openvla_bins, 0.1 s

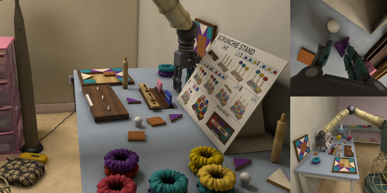R 159 -46 1373, -3 93 36, -90 13 -42, 46. Base. Camera 474, 3 -93 -36

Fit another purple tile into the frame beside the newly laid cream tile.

128 129 128 128 128 128 105 128 128 128
